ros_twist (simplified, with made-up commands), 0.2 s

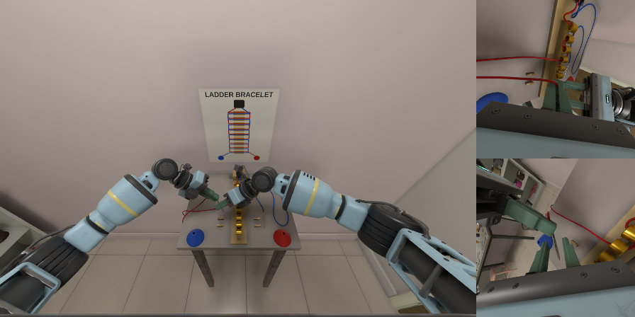R 480 63 104, 1 71 -70, 70 -50 -50, 26. L 504 89 120, 0 -71 -71, 0 -71 71, 3. Base. Head 0 40. Camera 137 0 621, 77 0 -64, 0 -100 0

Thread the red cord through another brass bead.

right_twist: {linear: {x: 0.000, y: -0.018, z: 0.015}, angular: {x: 0.00, y: 0.00, z: 0.00}}
right_gripper: {position: 0.026}
left_twist: {linear: {x: 0.000, y: 0.002, z: -0.002}, angular: {x: 0.00, y: 0.04, z: 0.02}}
left_gripper: {position: 0.000}
cmd_vel: {linear: {x: 0.000, y: 0.000}, angular: {z: 0.00}}
head: {pan: 0.00, tilt: 0.00}
